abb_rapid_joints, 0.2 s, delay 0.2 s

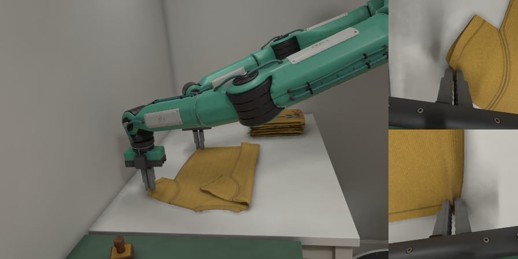R joints 74 -3 -93 32 -97 75 -65, 755 -16 796, -1 0 -100, 98 19 -1, 6. L joints 68 24 -74 40 72 -79 -64, 781 316 800, 1 -1 -100, -98 -19 -1, 4. Torso joints 660. Base. Camera 242 1090 1259, 41 -86 -31, -91 -39 -12
T_ROB_R: MoveAbsJ [73.7,-2.7,-93.1,32.0,-96.6,75.2,-65.0], vmax, fine, tool0;
T_ROB_R: g_MoveTo 6.2;
T_ROB_L: MoveAbsJ [68.3,23.9,-73.9,40.5,72.1,-78.5,-63.8], vmax, fine, tool0;
T_ROB_L: g_MoveTo 3.7;
Set_torso [659.6];
Set_base [0.0,0.0,0.0];

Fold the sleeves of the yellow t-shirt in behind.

T_ROB_R: MoveAbsJ [74.7,-0.1,-93.2,37.6,-96.7,76.2,-62.0], vmax, fine, tool0;
T_ROB_R: g_MoveTo 7.3;
T_ROB_L: MoveAbsJ [70.1,27.8,-76.0,48.6,74.2,-80.8,-59.5], vmax, fine, tool0;
T_ROB_L: g_MoveTo 0.8;
